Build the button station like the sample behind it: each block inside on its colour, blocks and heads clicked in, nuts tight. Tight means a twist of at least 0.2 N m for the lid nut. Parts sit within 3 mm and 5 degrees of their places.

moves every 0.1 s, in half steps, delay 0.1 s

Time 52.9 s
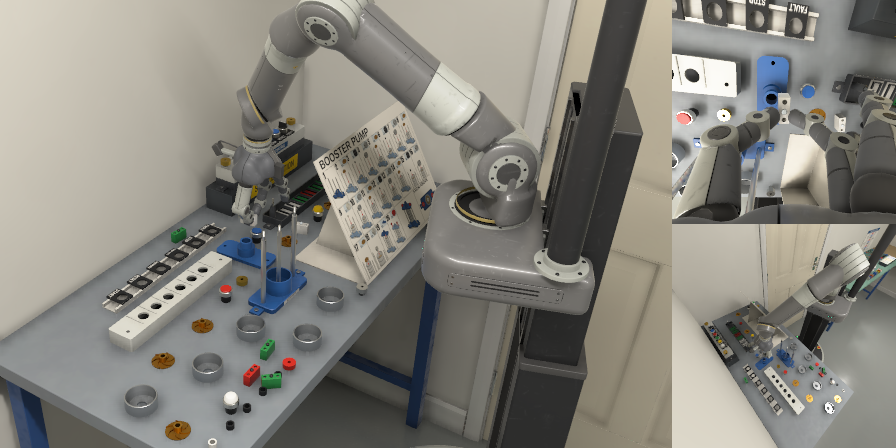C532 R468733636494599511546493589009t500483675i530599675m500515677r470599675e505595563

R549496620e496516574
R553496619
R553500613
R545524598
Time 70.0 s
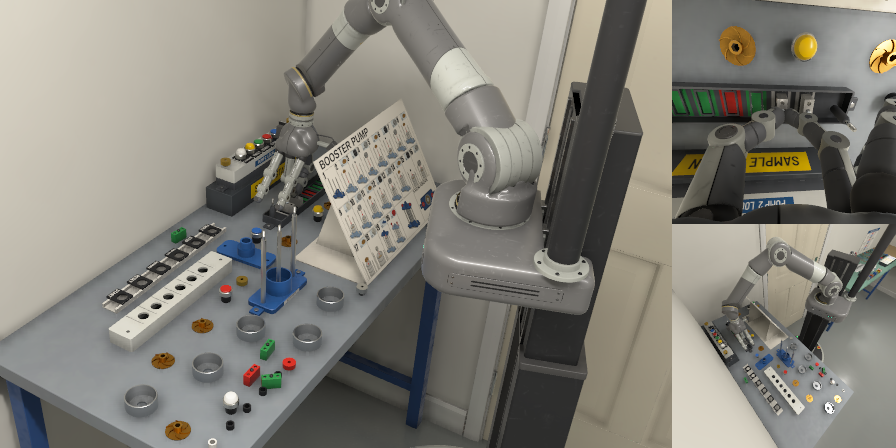C532 R489748688496600493450492414000t500490676i530620661m500507678r470621660e538611638

R501514498t500503498m500493497
R503518499i500500499r500497502
R503520499t500504499i500505496r500504497
R503522499
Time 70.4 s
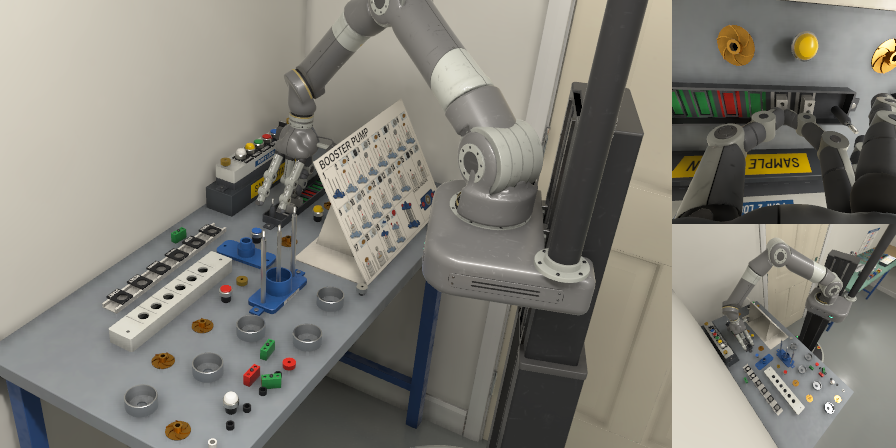C532 R489749688496600493450492414000t500490675i530611668m500505677r470612667e538612638

R503526499i500503498
Ri500501499r500504497
Ri500501499
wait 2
R503518497t500502499m500496499r500501499
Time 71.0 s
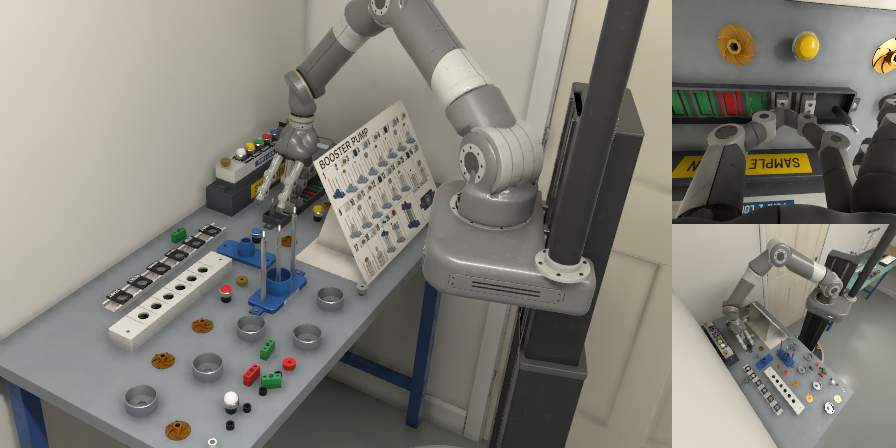C532 R489749688495600494450492414000t500491675i530617663m500506676r470619662e538612638

R503510497t500499500i500499501m500499500r500499500
R503498497t500498500m500501500
R503484497t500497500m500503500r500501499
R499470496t500496500m500504500r500504497
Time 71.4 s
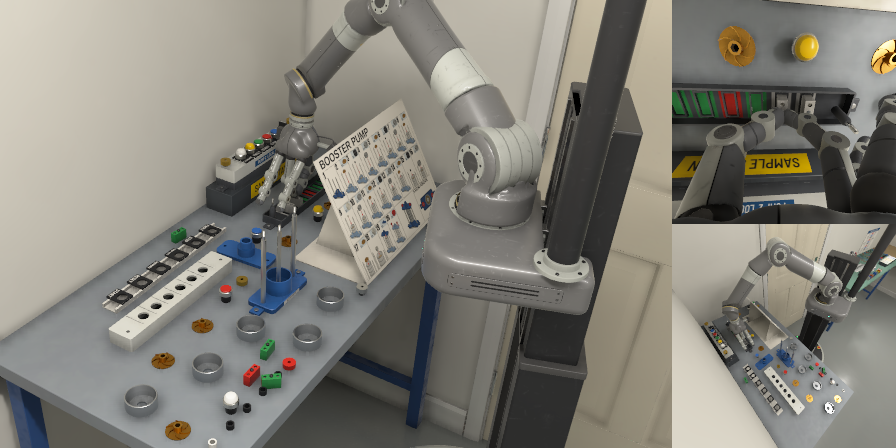C532 R489748688496600493450492414000t500489675i530616664m500507677r470613666e538611638

R494458492t500490500i500504497m500511500r500506495
R483454474500494500500t500490501i500506495m500511501r500509493
R467454450500490500500i500506495m500510501r500505496
R452464426499486502500t500495501i500504496r500508493e478460456
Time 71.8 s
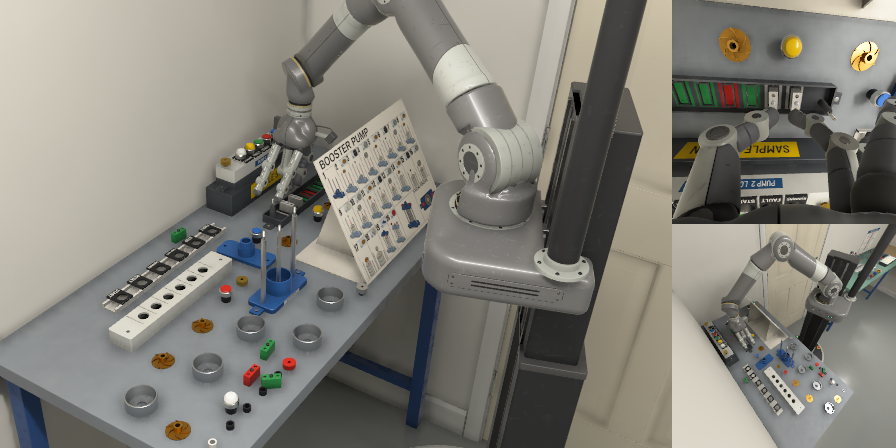C532 R487739684496600493453492412013t500480675i530620661m500517677r470618663e539605634

R439476406501482503500i500505496r500505496e471466451
R436490396501480503500r500504496
R436498394501480503500t500499500r500503497
R439502393499480502500
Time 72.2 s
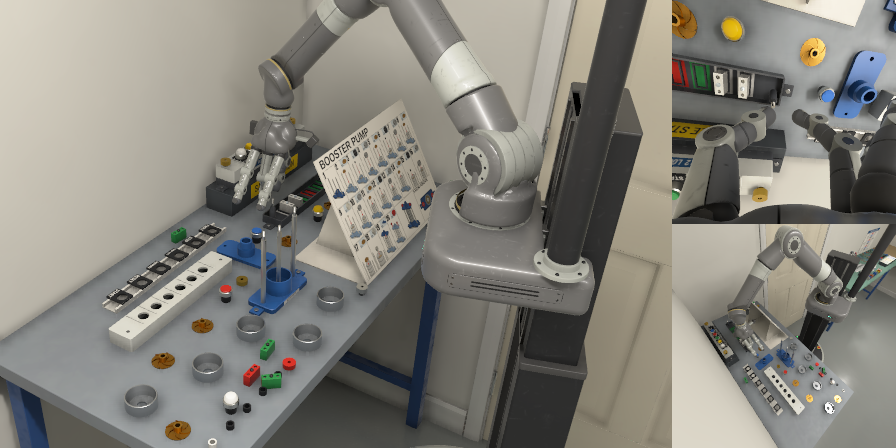C532 R474735663495600494465492407020t500477676i530624658m500521678r470623659e534598625

R441504392499480502500
R446504389501478503500
R454504385501478504500
R461502383499478504500
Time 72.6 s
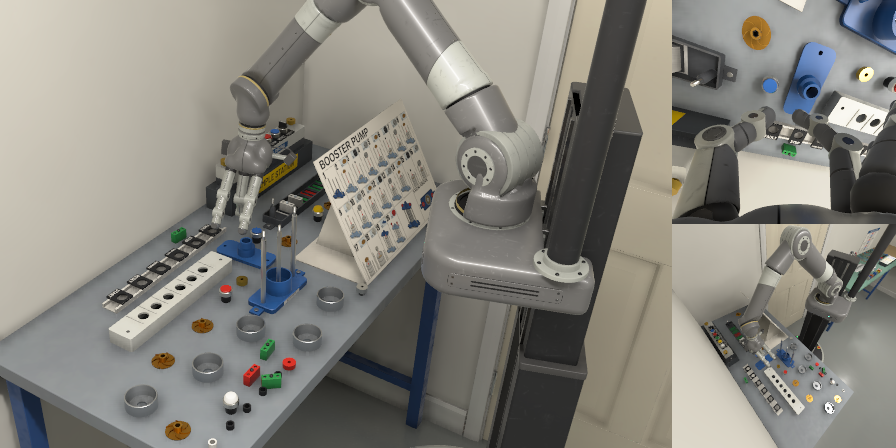C532 R462736639494600494481493402020t500477676i530625657m500521678r470624657e527595615

R466504381499478504500
R475504379499478504500
R485504378499478504500
R496502379501476504500
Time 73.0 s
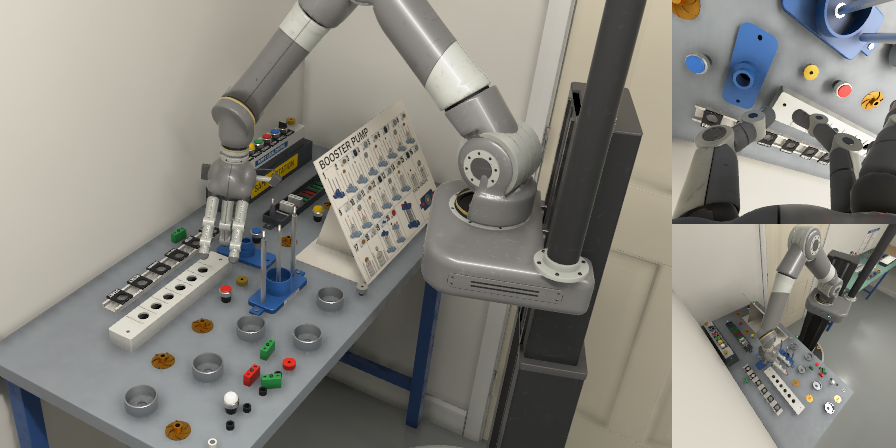C532 R455737612492599492498492400020t500477676i530625657m500521678r470624657e522592606

R504504378499476502500
R513504376499480502500
R523504379499484502500e491480441
R533502380499490502500e495478436
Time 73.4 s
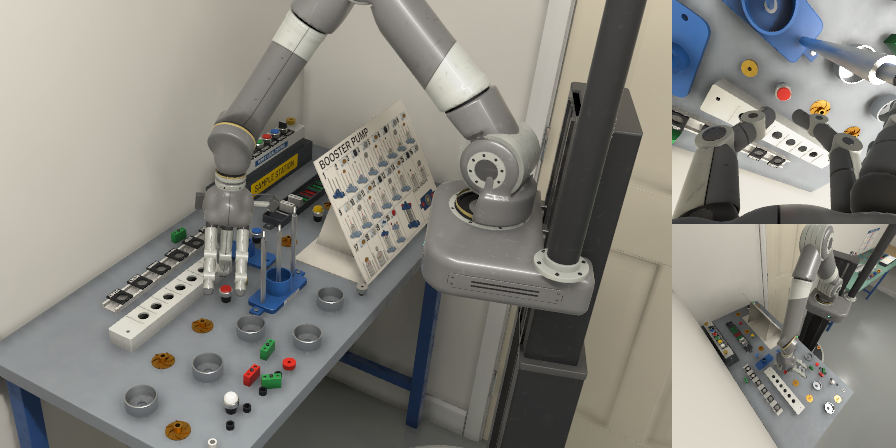C532 R457738586492599491514493401020t500477676i530625657m500521678r470624657e519588595

R539504382e495480434
R544510386e495484429
R548514387498498499500e495490427
R553514389
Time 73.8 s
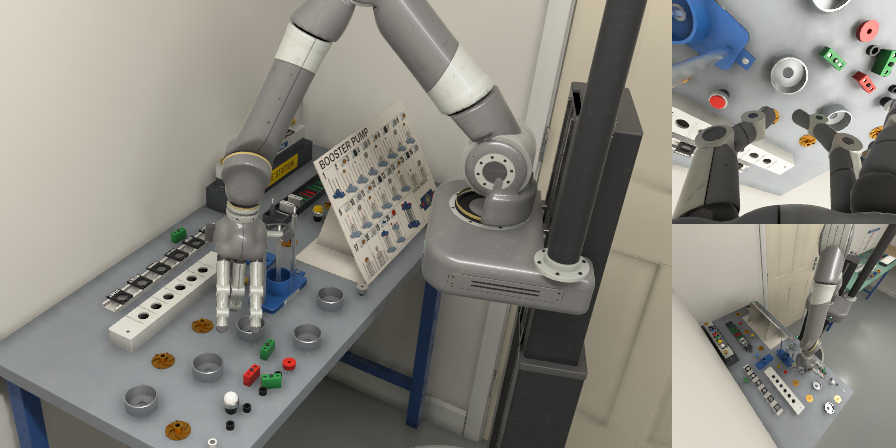C532 R466739560491599491517493402020t500477676i530625657m500521678r470624657e518584579

R556514394
R554514401
R549514410
R542512425
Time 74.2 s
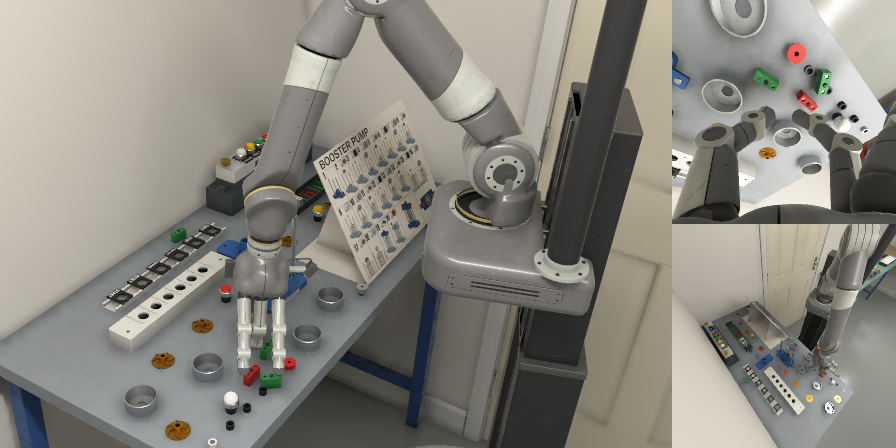C532 R477742537491599491518492402020t500477676i530625657m500521678r470624657e518583562

R535512440
R525514460
R514516475
R507512490
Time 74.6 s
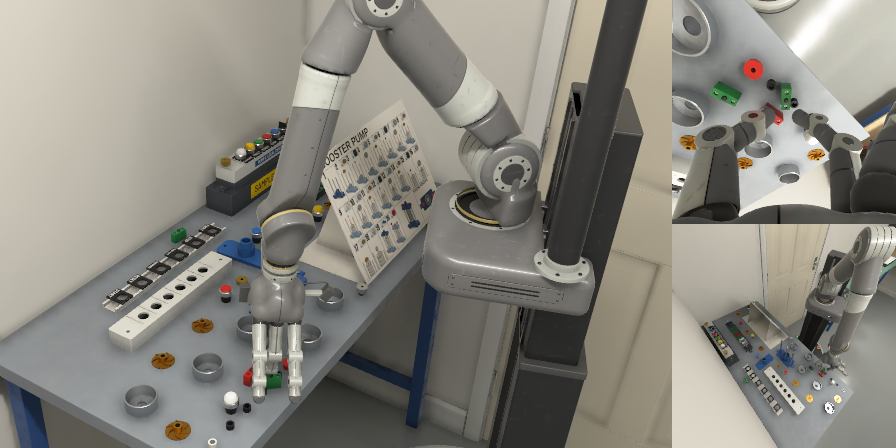C532 R484745526491599491518493402020t500477676i530625657m500521678r470624657e519583550

hold
hold
hold
R500506500
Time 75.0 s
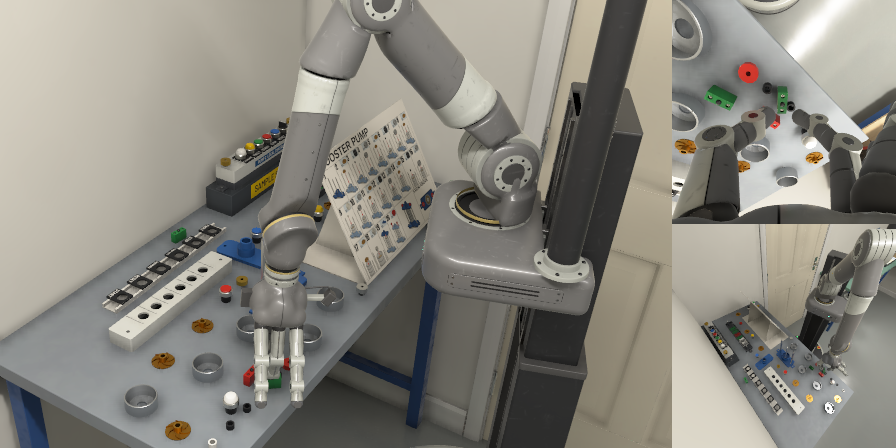C532 R485746525492599491518492402020t500477676i530625657m500521678r470624657e518584548

R503514499
R502520501
R500524500
R500522500
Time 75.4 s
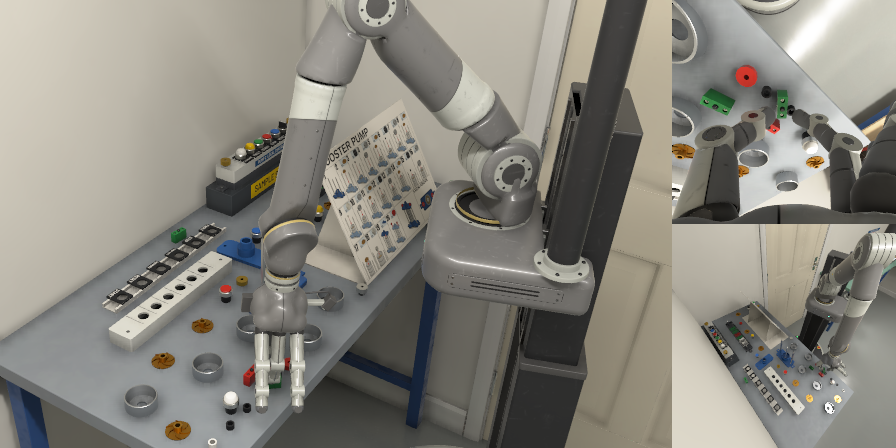C532 R485750525492599491518492402020t500477676i530625657m500521678r470624657e516586547

R500516500
R499510502
R499506502
R500502500
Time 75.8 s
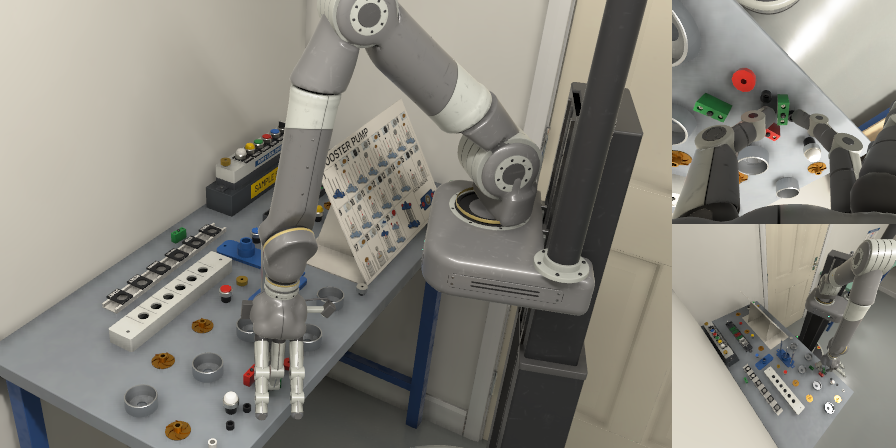C532 R485753525492599491518492402020t500477676i530625657m500521678r470624657e513589546

hold
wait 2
Rt500505500m500496500
hold
Rt500505500m500496500
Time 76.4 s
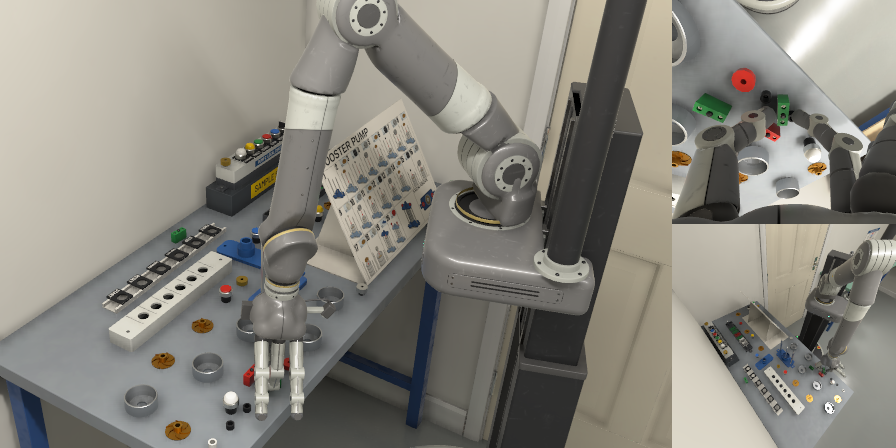C532 R485753525492599491518492402019t500477676i530625657m500520678r470624657e513589546

Rt500505500m500496500
Rt500505500m500496500
Rt500502499i500499500m500498499
Rt500504498i500496503m500493497r500497503
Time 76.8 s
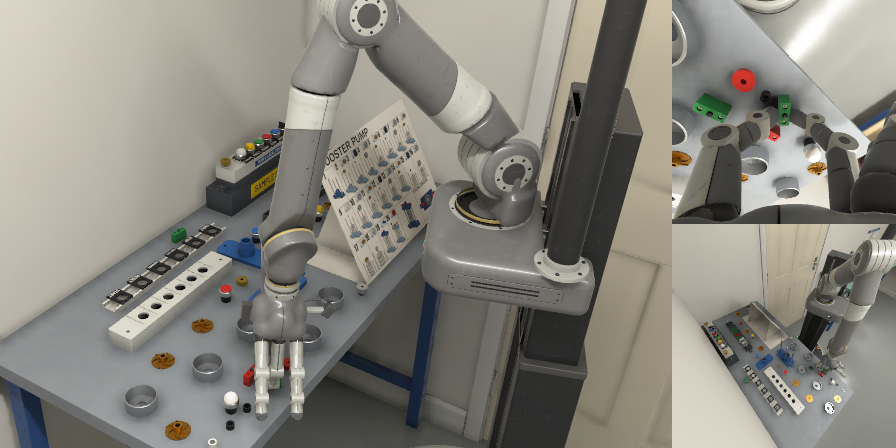C532 R485753525492599491518492402011t500482676i530625657m500517678r470624657e513589546

Rt500506497i500493506m500489495r500493506
R500490500t500507497i500492506m500489496
R499472502t500507497i500492506m500488496r500492506
R494456513i500492506m500489496r500492506
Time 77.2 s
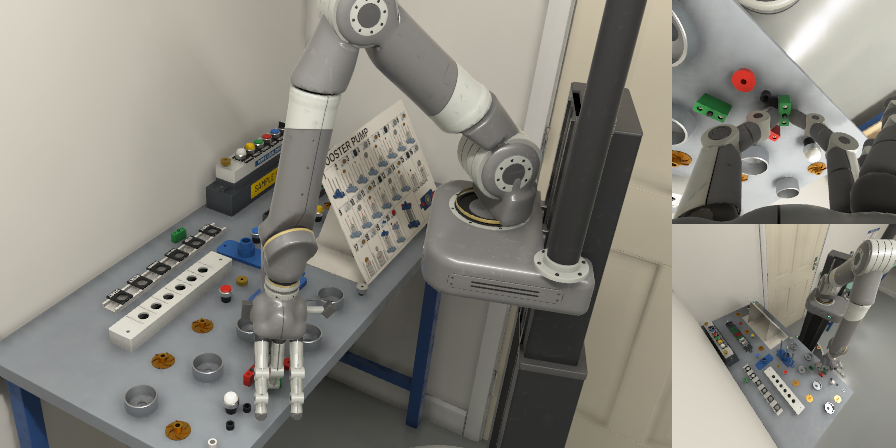C532 R485752525492599491518492402009t500483676i530619662m500516677r470619662e514589546

R484444531500504500500i500492505r500492506
R470448558500506500500i500492505r500492505
R456466587500510500500i500492505r500492505
R447478605498512499500i500492505r500492505
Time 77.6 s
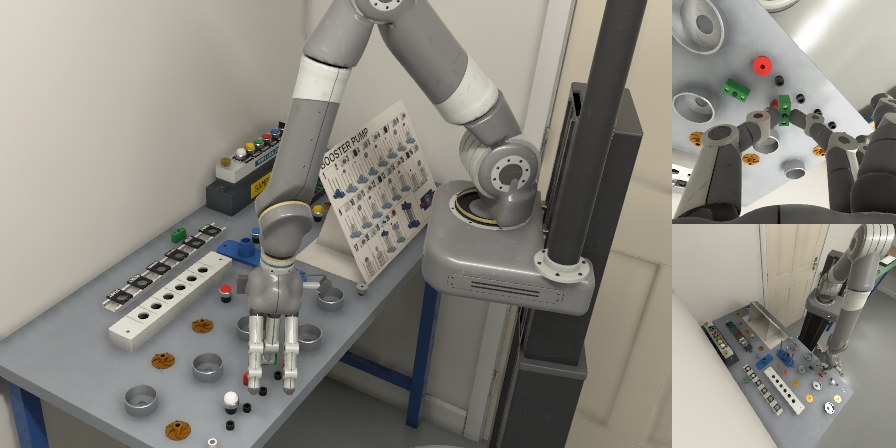C532 R481742531491599491516493402009t500483676i530608669m500516678r470610669e520581555

R444482614498512499500i500492504r500492505
R447482616500514500500i500491504e501502570
R450482614500514500500
R454486615502514501500
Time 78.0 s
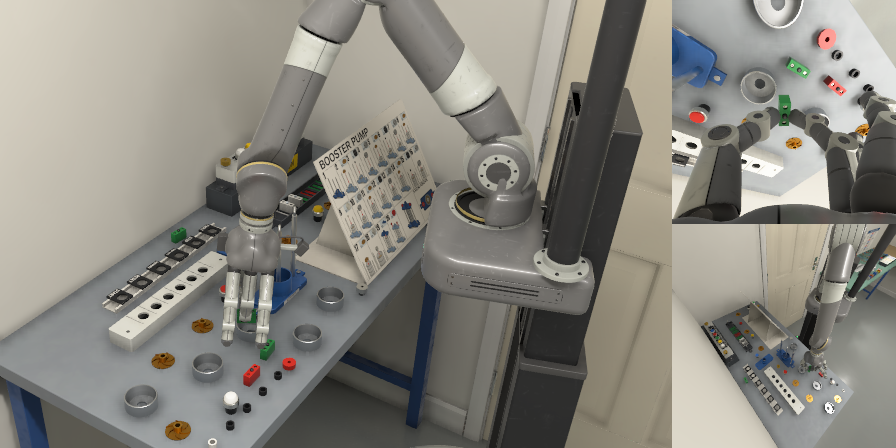C532 R470737556490599491506491401009t500483676i530599674m500516678r470601674e521581573

R459492619502514501500
R465494621500514500500
R470494623500514500500
R477496623502514501500
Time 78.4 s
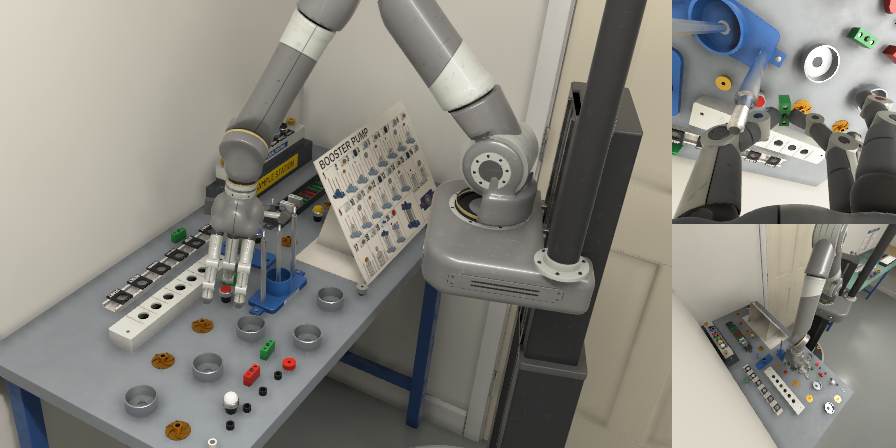C532 R460735581490599492496492400009t500483676i530596675m500516678r470599675e522583588

R484496625502514501500
R494496626500516500500
R503496626500516500500
R513496626502514501500e517514545
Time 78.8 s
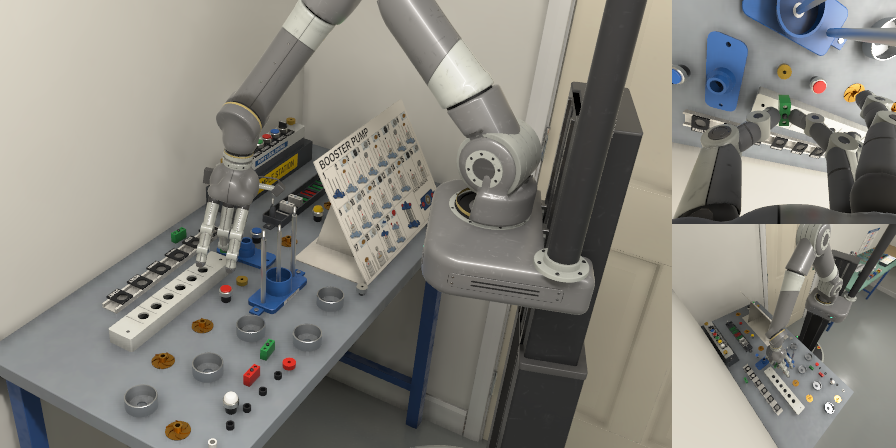C532 R457734609489599493485492402009t500483676i530595675m500516678r470599675e524587601

R522496624502514501500e520512544
R530496620502514501500e525514548
R539496619502514501500e529514549
R545496617500514500500e532514546
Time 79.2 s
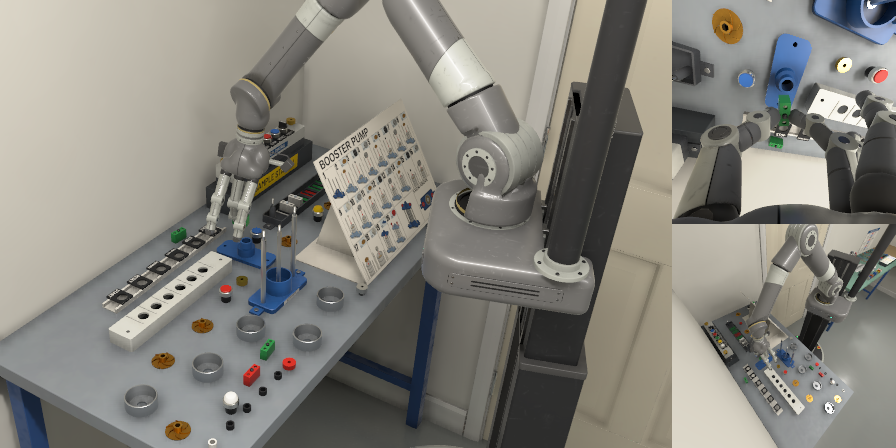C532 R461733636488599495474492404009t500483676i530595675m500516678r470599675e529591612

R550496614500514500500e532514546
R555498613502514501500e533516544
R559502613502514501500e533518544
R563510607500514500500
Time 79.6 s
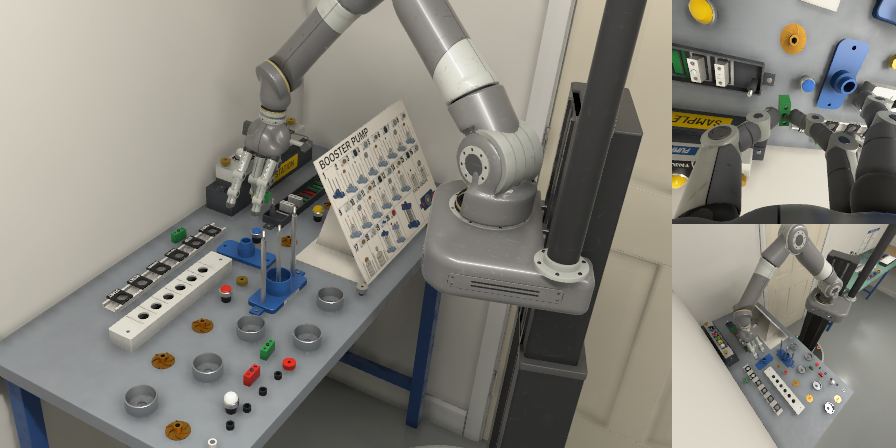C532 R472732662488599496464492407009t500483676i530595675m500516678r470599675e536594622

R564520606500512500500
R562530599502512501500
R558536589502512501500
R546542569502508501500
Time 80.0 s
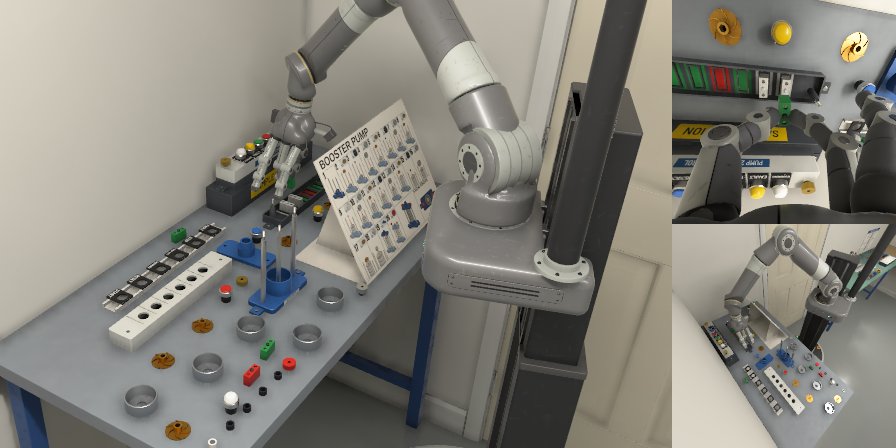C532 R486737685487599497455492411009t500483676i530595675m500516678r470599675e543601633

R531550547502506501500
R517548526
R507536511
R502522501
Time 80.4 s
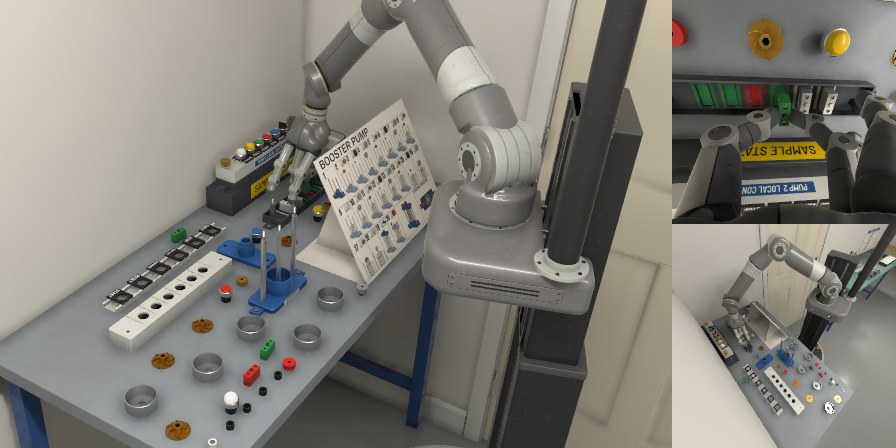C532 R493747696487599498451492413009t500483676i530595675m500516678r470599675e546610641

R501510498
R498506499
hold
hold
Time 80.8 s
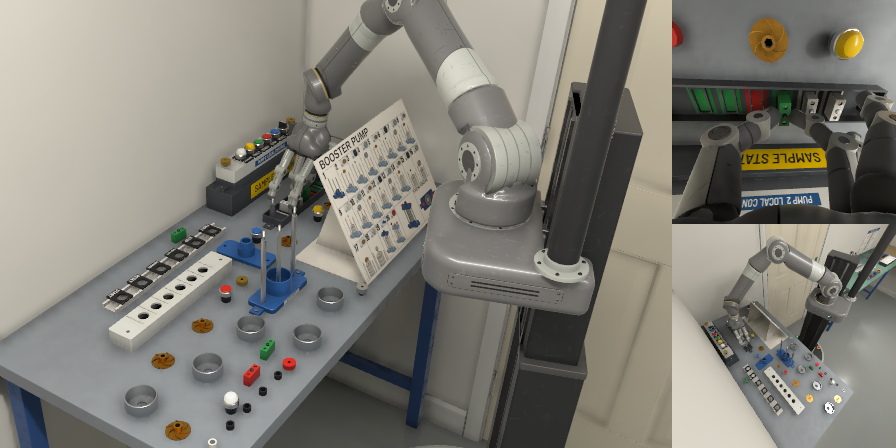C532 R493750697487599498451492413009t500483676i530595675m500516678r470599675e545612642

hold
R502500501496500499500
R502502501492498498500
R501504503
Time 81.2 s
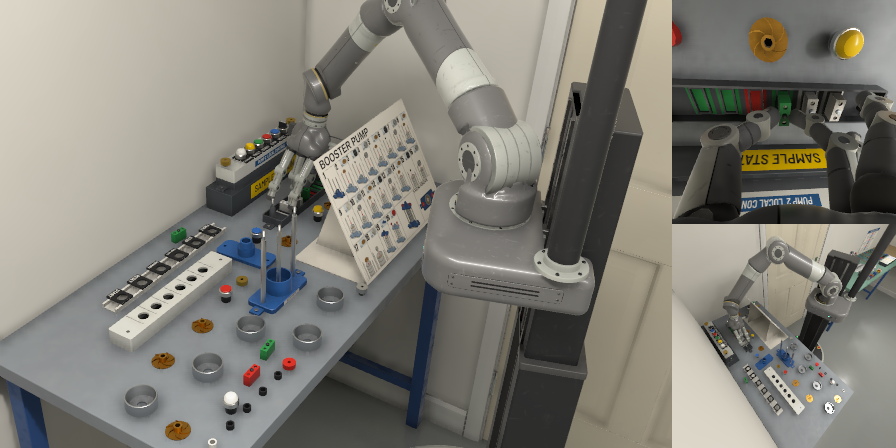C532 R493750697487599498451492413009t500483676i530595675m500516678r470599675e545613642

R502506501498500499500
R500506500
R500508500
hold
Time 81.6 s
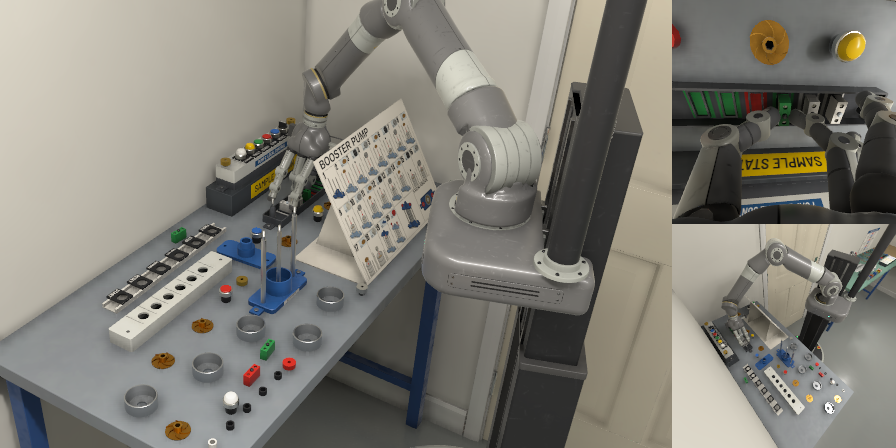C532 R494751697488599495451490413009t500483676i530595675m500516678r470599675e545615643

hold
hold
hold
Rt500503499m500494498
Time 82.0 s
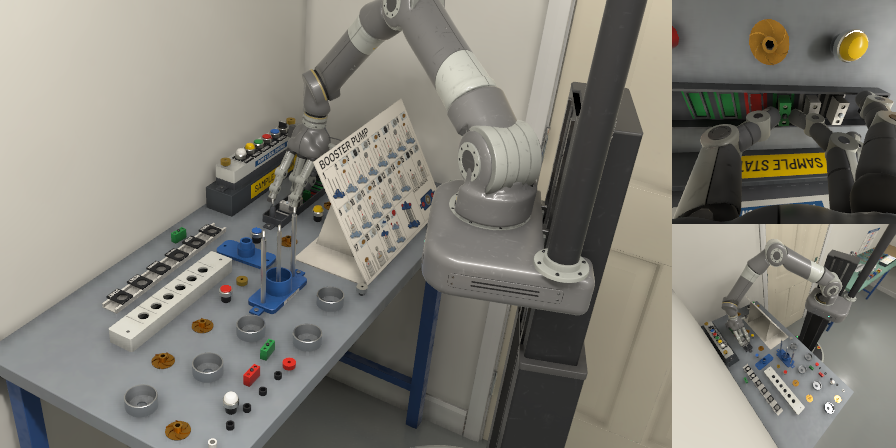C532 R494752697488599495451490413009t500483676i530595675m500516678r470599675e545615644

R500498500t500499500m500499500
Rt500498500m500502500
Rt500498500m500503500
R500498500t500497500m500504500
R500496500t500497500i500502499r500502499
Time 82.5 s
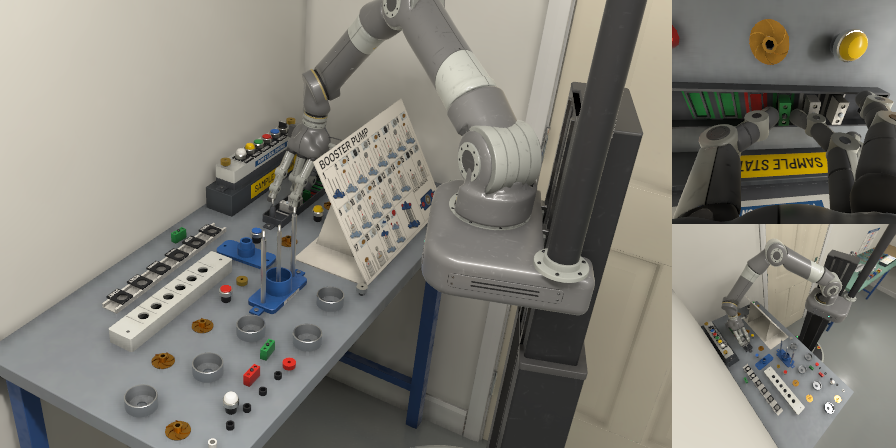C532 R494752697488599495451490413013t500481676i530595675m500518678r470599675e545615643

R501490498t500497500i500512494r500510494
R501484498i500519489r500514491
R500478500t500498500i500517490r500514491
R500476500i500513491r500513490
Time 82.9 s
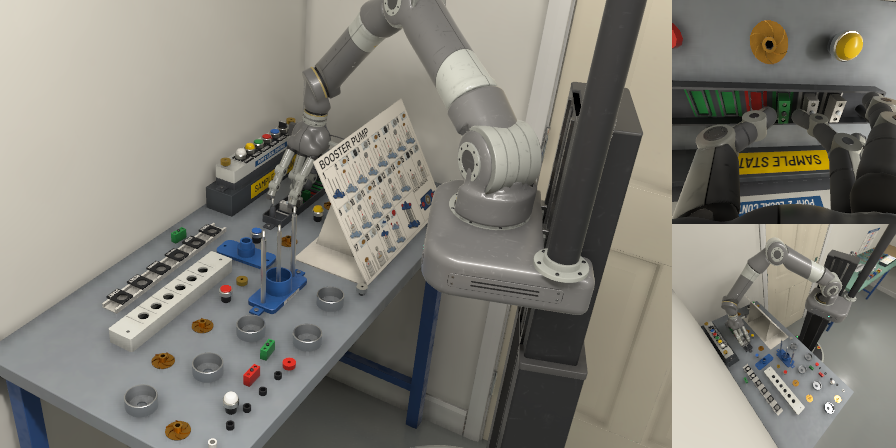C532 R494750697488599495451490413019t500478676i530606670m500521678r470607670e545613643

R500484500i500509493r500511491
Ri500508494r500508493
Ri500507495r500506495
Ri500504497
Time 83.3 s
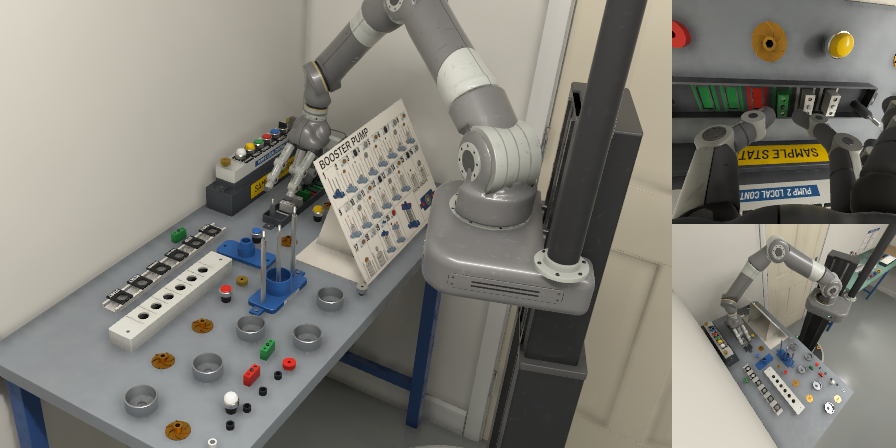C532 R494747697488599495451490413020t500477676i530620660m500521678r470622660e546611642

Rt500504500i500502499m500496500
R501498498499500497500t500505500m500495500
R499498497498500493500t500505500m500495500
R499500497498500493500t500505500m500495500
